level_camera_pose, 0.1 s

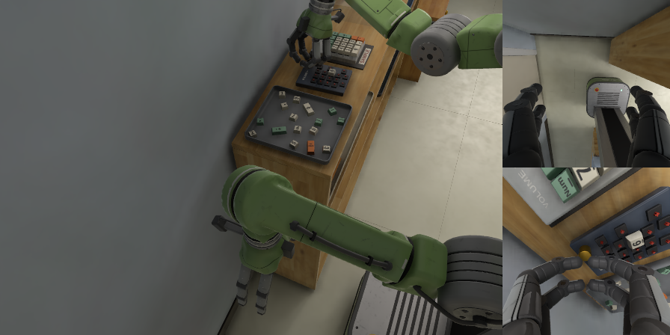R 77 711 821, -25 95 -18, 58 0 -82, 6, tips 18 -12 130, 18 10 130, -18 10 130, -18 -10 130. L -32 686 249, 0 100 0, 43 0 90, 126, tips 18 74 147, 18 -74 147, -18 -74 147, -18 74 147. Base. Camera 749, -8 82 56, 100 9 0
R519678455475595482558500418006t500500500i500500500m500500500r500500500 L492672312500600500543500590126t500500500i500500500m500500500r500500500 B500500500

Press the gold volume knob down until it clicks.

R519678455474595483558501418002t500502499i500496498m500497499r500503499
